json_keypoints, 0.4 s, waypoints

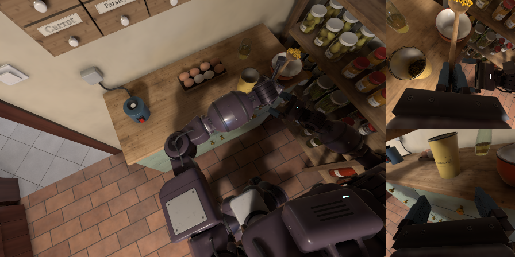R 559 -309 34, 89 42 -17, 43 -90 -1, 94. L 612 -262 159, 34 -67 -66, -89 -45 0, 11. Camera 377 175 810, 30 -8 -95, -44 -90 -6
{"right": {"points": [452.0, -359.7, 54.5, 534.3, -257.5, 34.2, 583.1, -360.2, 33.3]}, "left": {"points": [571.3, -181.6, 237.5, 597.9, -269.5, 158.7, 626.0, -255.4, 158.8]}}

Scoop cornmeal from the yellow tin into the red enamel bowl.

{"right": {"points": [452.1, -359.8, 54.5, 534.2, -257.3, 34.4, 583.2, -360.3, 33.1]}, "left": {"points": [569.4, -185.1, 237.4, 601.3, -270.5, 158.7, 619.2, -261.6, 158.8]}}
